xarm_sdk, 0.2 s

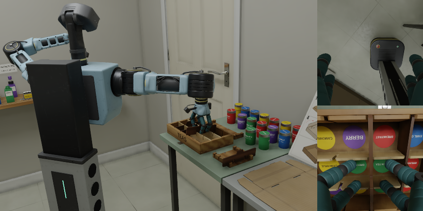R 342 -430 61, 2 4 -100, 66 75 4, 41, tips 18 -28 130, 19 29 131, -19 23 131, -19 -23 131. L 346 222 293, 0 0 -100, 0 -100 0, 112, tips 19 66 131, 19 -66 131, -19 -66 131, -19 66 131. Base. Camera -1005 -790 649, 87 37 -31, 37 -93 -7
right.set_servo_cartesian([341.9, -430.3, 61.4, 177.6, -0.4, 138.7])
right.set_gripper_position(309)
right.move_thumb(18.5, -27.6, 130.1)
right.move_index(18.6, 29.3, 130.5)
right.move_middle(-18.6, 22.9, 130.7)
right.move_ring(-18.6, -22.5, 130.7)
left.set_servo_cartesian([345.9, 221.8, 292.9, -180.0, 0.1, 0.0])
left.set_gripper_position(850)
left.move_thumb(18.6, 66.1, 131.0)
left.move_index(18.6, -66.1, 131.0)
left.move_middle(-18.6, -66.1, 131.0)
left.move_ring(-18.6, 66.1, 131.0)
base.move(0.0, 0.0, 0.0)

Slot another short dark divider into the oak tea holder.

right.set_servo_cartesian([340.9, -430.0, 64.8, 177.5, -0.5, 138.6])
right.set_gripper_position(237)
right.move_thumb(18.4, -21.9, 129.1)
right.move_index(18.6, 17.0, 128.0)
right.move_middle(-18.6, 12.4, 127.7)
right.move_ring(-18.6, -12.0, 127.7)
left.set_servo_cartesian([345.8, 221.6, 292.9, -180.0, 0.1, 0.0])
base.move(0.1, 0.0, 0.0)
